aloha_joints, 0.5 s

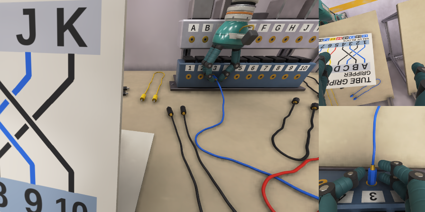R joints 97 50 -95 74 107 -71 -56, 556 -187 63, -1 7 -100, -10 99 7, 20, tips 0 -19 145, 12 18 146, -12 18 147. L joints 79 116 -37 108 122 -116 -82, 266 449 370, -1 1 -100, 30 95 1, 126, tips 0 75 145, 12 -74 147, -12 -74 147. Torso joints 481. Base. Head 0 36. Camera 196 0 202, 81 0 -58, 0 -100 0
[1.383, 2.031, -0.653, 1.883, 2.137, -2.017, -1.439, 1.00, 0.000, 0.075, 0.145, 0.012, -0.074, 0.147, -0.012, -0.074, 0.147, 1.692, 0.871, -1.651, 1.288, 1.863, -1.243, -0.973, 0.16, 0.000, -0.019, 0.145, 0.012, 0.018, 0.146, -0.012, 0.018, 0.147, 0.481, 0.000, 0.000, 0.000, 0.000, 0.620]

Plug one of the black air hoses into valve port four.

[1.384, 2.032, -0.653, 1.884, 2.137, -2.016, -1.439, 1.00, 0.000, 0.075, 0.145, 0.012, -0.074, 0.147, -0.012, -0.074, 0.147, 1.709, 0.912, -1.646, 1.366, 1.857, -1.249, -0.932, 0.17, 0.000, -0.020, 0.146, 0.012, 0.019, 0.146, -0.012, 0.019, 0.147, 0.481, 0.000, 0.000, 0.000, 0.001, 0.620]
